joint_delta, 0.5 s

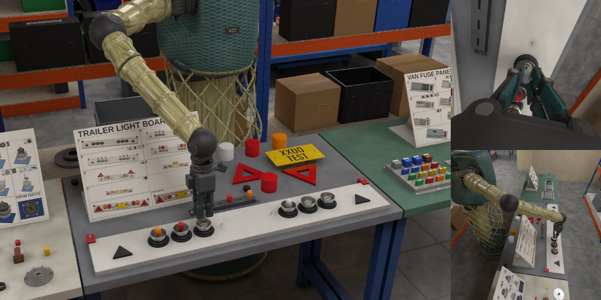R joints 95 40 54 74 -76 -60 -60, 876 -362 96, 1 0 -100, 100 -1 1, 16. Torso joints 814. Base. Camera 2150 -791 1058, -81 32 -49, 36 93 1

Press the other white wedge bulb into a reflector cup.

R490495496491502510497492
